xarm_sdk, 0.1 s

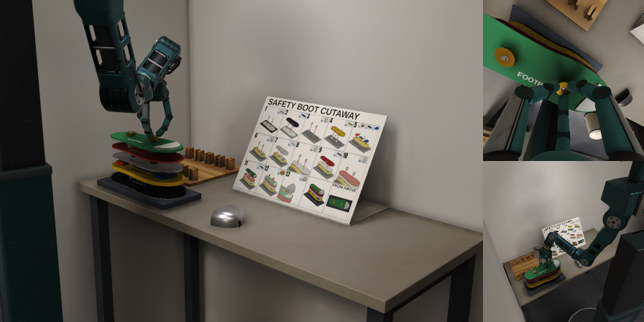R 349 301 249, 0 -1 -100, 23 -97 1, 16, tips 0 -16 153, 14 8 152, -15 8 152. Base. Camera -418 -1321 662, 53 80 -27, 84 -55 0
arm.set_servo_cartesian([348.9, 301.1, 249.3, 179.6, -0.2, 13.2])
arm.set_gripper_position(94)
arm.move_thumb(0.0, -16.0, 152.7)
arm.move_index(14.2, 8.2, 152.4)
arm.move_middle(-14.7, 8.5, 152.2)
base.move(0.0, 0.0, 0.0)

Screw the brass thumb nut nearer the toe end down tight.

arm.set_servo_cartesian([348.3, 300.2, 243.2, 179.6, -0.2, -17.8])
arm.set_gripper_position(85)
arm.move_thumb(0.0, -15.8, 152.7)
arm.move_index(13.9, 7.7, 152.6)
arm.move_middle(-12.7, 7.5, 152.2)
